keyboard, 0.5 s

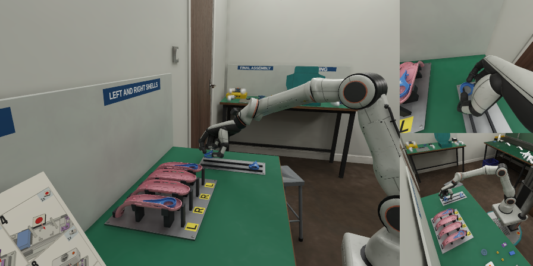R 42 422 1055, -35 88 -32, -69 -1 73, 21, tips 24 37 155, 24 95 157, 9 62 91, -14 58 81, -31 59 73. Base. Camera 476, 0 29 96, 100 -1 0

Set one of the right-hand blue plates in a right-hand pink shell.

> a16 r45 s47 q19 x14 middle 0 1 -1 ring -1 2 -1
